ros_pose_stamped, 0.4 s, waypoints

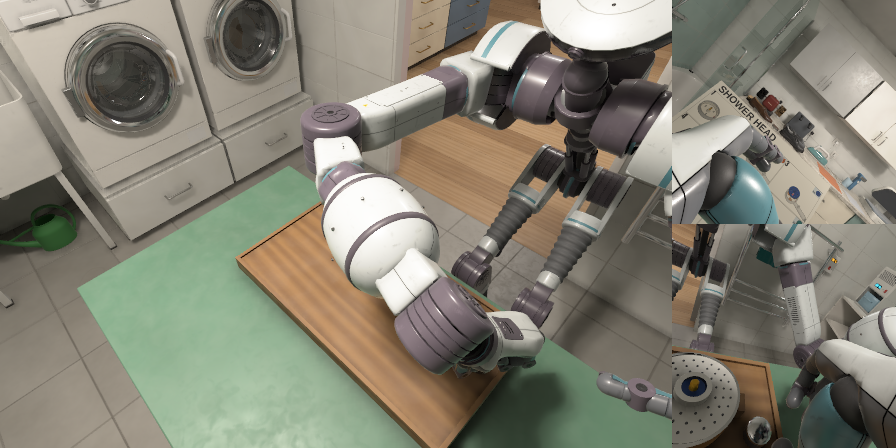R 652 155 74, -5 2 -100, -86 51 5, 22, tips 24 29 133, 25 87 135, 9 54 93. L 758 309 276, 49 -85 -19, -87 -49 -7, 119, tips 21 13 152, 30 -130 154, 6 -130 154. Camera 1011 208 701, -46 -52 -71, -72 69 -5
right_pose: {position: {x: 0.6519, y: 0.1549, z: 0.0743}, orientation: {x: 0.494, y: -0.869, z: -0.021, w: 0.015}}
right_gripper: {position: 0.0218}
right_thumb: {thumb_x: 0.0239, thumb_y: 0.0287, thumb_z: 0.1332}
right_index: {index_x: 0.0250, index_y: 0.0875, index_z: 0.1353}
right_middle: {middle_x: 0.0087, middle_y: 0.0544, middle_z: 0.0930}
left_pose: {position: {x: 0.7584, y: 0.3094, z: 0.2764}, orientation: {x: 0.655, y: -0.409, z: 0.562, w: 0.296}}
left_gripper: {position: 0.1190}
left_thumb: {thumb_x: 0.0214, thumb_y: 0.0135, thumb_z: 0.1519}
left_index: {index_x: 0.0299, index_y: -0.1296, index_z: 0.1536}
left_middle: {middle_x: 0.0058, middle_y: -0.1301, middle_z: 0.1545}

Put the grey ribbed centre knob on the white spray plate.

right_pose: {position: {x: 0.6459, y: 0.1451, z: 0.0595}, orientation: {x: 0.538, y: -0.843, z: -0.018, w: 0.014}}
right_gripper: {position: 0.0219}
right_thumb: {thumb_x: 0.0240, thumb_y: 0.0288, thumb_z: 0.1332}
right_index: {index_x: 0.0247, index_y: 0.0876, index_z: 0.1354}
right_middle: {middle_x: 0.0088, middle_y: 0.0544, middle_z: 0.0931}
left_pose: {position: {x: 0.7585, y: 0.3099, z: 0.2761}, orientation: {x: 0.655, y: -0.409, z: 0.563, w: 0.296}}
left_thumb: {thumb_x: 0.0213, thumb_y: 0.0135, thumb_z: 0.1519}
